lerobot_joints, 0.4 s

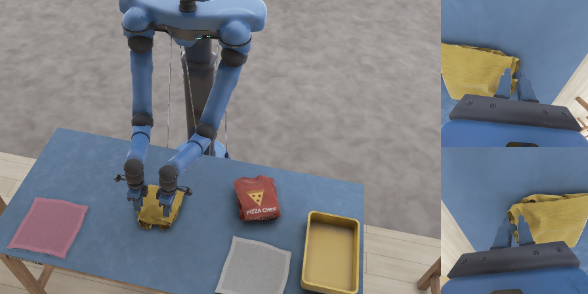R joints -14 41 69 -1 -98 -77, 684 -74 105, 20 3 -98, -98 -1 -20, 19. L joints -15 42 67 -1 -97 -76, 685 56 104, 20 -4 -98, 98 -1 20, 19. Torso joints 619. Base. Camera 1587 454 1691, -63 -12 -77, -21 98 1
{"right_j1.pos": -13.6, "right_j2.pos": 40.9, "right_j3.pos": 68.5, "right_j4.pos": -1.2, "right_j5.pos": -98.2, "right_j6.pos": -77.3, "right_grip.pos": 20, "left_j1.pos": -15.1, "left_j2.pos": 41.6, "left_j3.pos": 67.2, "left_j4.pos": -0.8, "left_j5.pos": -97.0, "left_j6.pos": -75.7, "left_grip.pos": 20, "t1.pos": 618.7, "forward.pos": 0.0, "left.pos": 0.0, "turn_left.pos": 0.0}

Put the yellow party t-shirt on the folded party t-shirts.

{"right_j1.pos": -15.3, "right_j2.pos": 31.2, "right_j3.pos": 85.5, "right_j4.pos": -1.7, "right_j5.pos": -104.6, "right_j6.pos": -75.8, "right_grip.pos": 20, "left_j1.pos": -16.7, "left_j2.pos": 31.8, "left_j3.pos": 84.3, "left_j4.pos": -1.4, "left_j5.pos": -103.8, "left_j6.pos": -74.3, "left_grip.pos": 20, "t1.pos": 618.7, "forward.pos": 0.2, "left.pos": 0.0, "turn_left.pos": 0.0}
